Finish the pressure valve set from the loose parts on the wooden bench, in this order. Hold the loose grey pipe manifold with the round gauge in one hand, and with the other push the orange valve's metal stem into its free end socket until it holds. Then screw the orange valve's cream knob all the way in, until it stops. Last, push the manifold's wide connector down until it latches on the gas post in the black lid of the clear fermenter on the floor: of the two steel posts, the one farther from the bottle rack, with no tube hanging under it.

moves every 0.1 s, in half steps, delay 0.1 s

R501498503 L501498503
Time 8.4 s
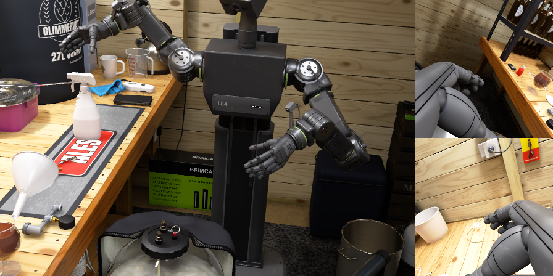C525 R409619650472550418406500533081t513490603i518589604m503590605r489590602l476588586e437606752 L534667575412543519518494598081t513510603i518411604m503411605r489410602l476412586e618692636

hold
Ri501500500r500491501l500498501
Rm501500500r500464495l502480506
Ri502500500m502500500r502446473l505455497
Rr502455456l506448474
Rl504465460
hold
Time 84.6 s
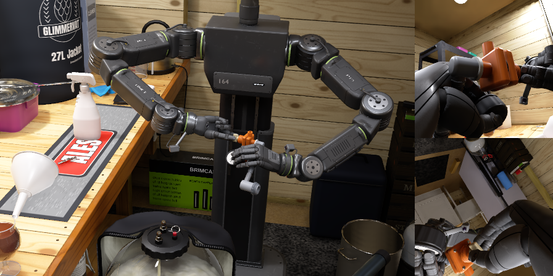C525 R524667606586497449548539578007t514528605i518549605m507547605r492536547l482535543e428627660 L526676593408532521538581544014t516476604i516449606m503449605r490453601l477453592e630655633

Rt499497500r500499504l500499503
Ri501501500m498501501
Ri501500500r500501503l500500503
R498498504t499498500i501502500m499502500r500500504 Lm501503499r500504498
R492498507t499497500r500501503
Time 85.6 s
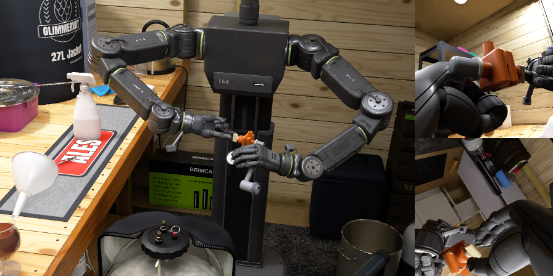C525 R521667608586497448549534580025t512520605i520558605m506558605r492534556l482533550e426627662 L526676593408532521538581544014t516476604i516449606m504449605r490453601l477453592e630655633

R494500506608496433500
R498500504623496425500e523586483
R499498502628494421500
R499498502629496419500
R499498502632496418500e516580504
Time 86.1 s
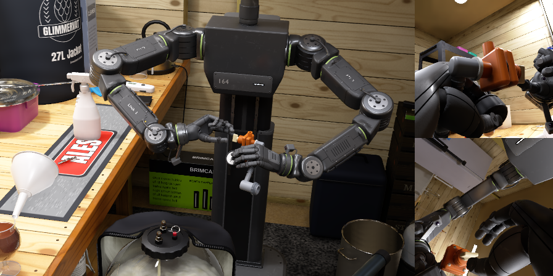C525 R520667608586498448548464580025t512520605i520558605m506558605r492534556l482533550e428639660 L526676593408532521539581544014t516476604i516449606m504449605r490453601l477453592e630655633

R499500502632496418500
R499498502632496418500
R499500502632496418500e502560526
R499500502632496418500
R499500502632496418500e496542529
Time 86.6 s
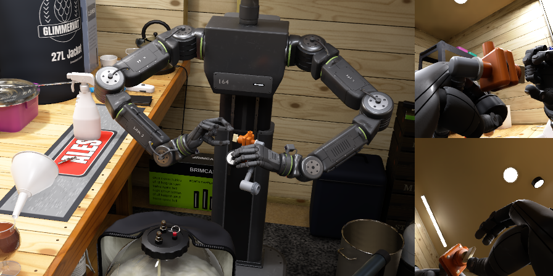C525 R520667608586498449508402518025t512520605i520558605m506558605r492534556l482533550e430653663 L526676593408532521538581544014t516476604i516449606m504449605r490453601l477453592e630655633

R501502503631496420500
R501500503631496420500e489524530
R500502504631496420500
R502500505624494423500e488500519
R502502505593496443500
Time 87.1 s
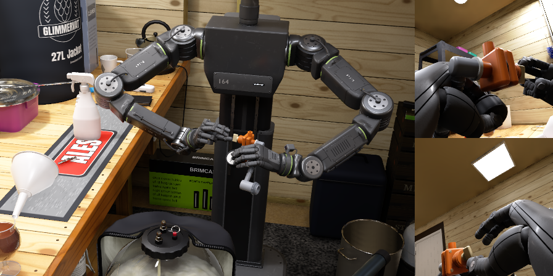C525 R520667608585497448457439434025t512520605i520558605m506558605r492534556l482533550e427659670 L526676593408532521538581544014t516476604i516449606m504449605r490453601l477453592e630655633

R503502506
hold
R501500503509500496500
hold
Lt502466483i500523489m500504498r500503499
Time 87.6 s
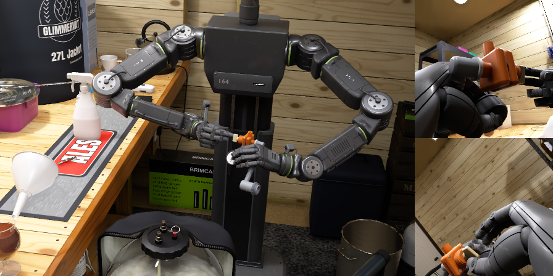C525 R520667608586497448450473418025t512520605i520558605m506558605r492534556l482533550e427658671 L526676593408532521538581544014t516476604i516449606m504449605r490453601l477453592e630655633

hold
hold
R499496502500498504500
R503494499498496508500
R510494494497496510500
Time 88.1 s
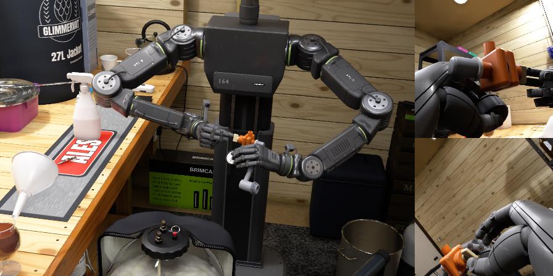C525 R520667608586497448450473418025t512520605i520558605m506558605r492534556l482533550e427658671 L526676593408532521538581544014t517476604i518449606m504450605r489453601l477453592e630655633

R519494490
R523496487497498505500
R524498488
R518498491
hold
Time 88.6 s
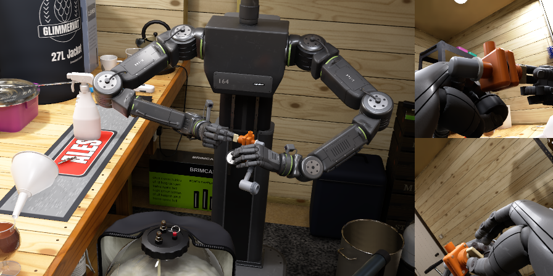C525 R523667606587501450453469417025t512520605i520558605m506558605r492534556l482533550e429658668 L526676593408532521538581544014t517476604i518449606m504450605r489453601l477453592e630655633

Lr501505498
Rt500504500i500497500m500498500
Rt500506500i500495500m500496500
Ri500495500m500496500
Rt500505500i500494500m500496500
